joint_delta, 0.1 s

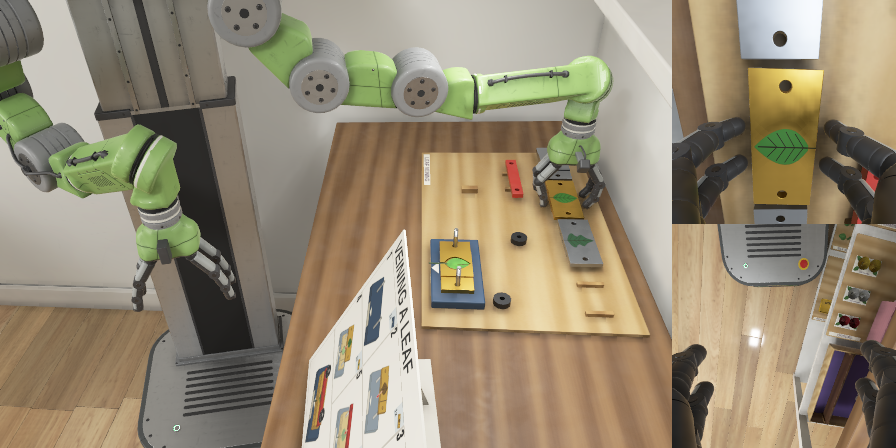R joints -45 -40 86 68 117 151 72, 316 38 92, 0 0 -100, 0 100 0, 126, tips 18 -74 147, 18 74 147, -18 74 147, -18 -74 147. L joints 86 38 30 24 36 -112 25, 117 778 29, 0 0 -100, -25 -97 0, 66, tips 18 41 147, 18 -41 147, -18 -40 146, -18 40 146. Torso joints 645. Base. Camera 1057 242 755, -79 6 -61, 12 99 -7

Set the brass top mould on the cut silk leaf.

L500500500500500500500494t500495500i500505500m500505500r500495500 B500500500
